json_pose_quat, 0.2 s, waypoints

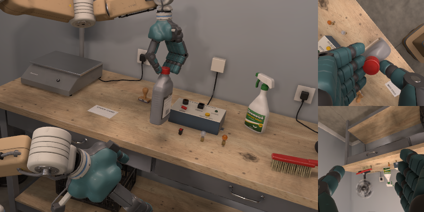R 678 -12 228, 31 66 -68, -86 50 9, 119, tips 0 -74 181, 43 72 184, 14 72 184, -14 72 184, -43 72 184. L 537 601 322, 18 -10 -98, -64 -76 -4, 28, tips 0 31 180, 43 -23 183, 14 -23 183, -14 -23 183, -43 -23 183. Camera 949 -629 795, -29 85 -45, 92 37 10
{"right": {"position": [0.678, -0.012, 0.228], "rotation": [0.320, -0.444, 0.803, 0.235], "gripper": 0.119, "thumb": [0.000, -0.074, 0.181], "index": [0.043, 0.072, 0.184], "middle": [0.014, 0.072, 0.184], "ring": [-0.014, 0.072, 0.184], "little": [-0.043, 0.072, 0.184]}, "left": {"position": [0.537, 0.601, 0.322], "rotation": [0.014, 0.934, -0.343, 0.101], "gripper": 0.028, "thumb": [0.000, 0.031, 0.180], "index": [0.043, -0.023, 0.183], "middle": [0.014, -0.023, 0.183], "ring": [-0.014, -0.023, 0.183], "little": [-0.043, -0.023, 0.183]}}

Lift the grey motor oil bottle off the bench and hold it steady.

{"right": {"position": [0.669, -0.016, 0.211], "rotation": [0.411, -0.488, 0.731, 0.241], "gripper": 0.117, "thumb": [0.000, -0.070, 0.181], "index": [0.043, 0.071, 0.184], "middle": [0.014, 0.071, 0.184], "ring": [-0.014, 0.071, 0.184], "little": [-0.043, 0.071, 0.184]}, "left": {"position": [0.558, 0.545, 0.313], "rotation": [0.018, 0.926, -0.363, 0.104], "gripper": 0.013, "thumb": [0.000, 0.009, 0.172], "index": [0.043, -0.014, 0.180], "middle": [0.014, -0.012, 0.180], "ring": [-0.014, -0.012, 0.180], "little": [-0.043, -0.014, 0.180]}}
